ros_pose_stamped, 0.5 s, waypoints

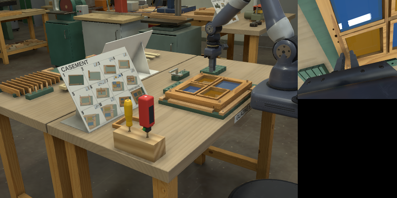R 453 -34 104, 0 0 -100, 0 100 0, 18. Base. Camera -342 1530 642, 58 -73 -38, -79 -61 -4
pose: {position: {x: 0.4526, y: -0.0341, z: 0.1042}, orientation: {x: -0.001, y: 1.000, z: 0.001, w: 0.000}}
gripper: {position: 0.0180}
base: {forward: 0.0000, left: 0.0000, turn_left: 0.000}

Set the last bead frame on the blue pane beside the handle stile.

pose: {position: {x: 0.4521, y: -0.0339, z: 0.1044}, orientation: {x: -0.001, y: 1.000, z: 0.002, w: 0.000}}
base: {forward: 0.0000, left: 0.0488, turn_left: 0.002}
